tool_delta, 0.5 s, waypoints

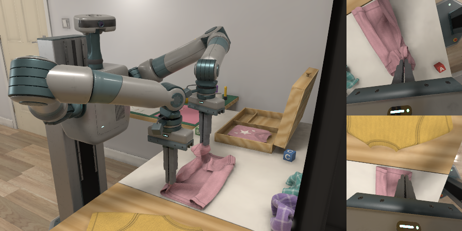R -12 489 803, 0 100 0, -85 0 52, 2. L 109 453 998, 0 100 0, -69 0 72, 5. Base. Camera 549, 0 33 94, 100 1 0

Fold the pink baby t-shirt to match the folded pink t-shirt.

R500482517500500500498 L492469532500500520502
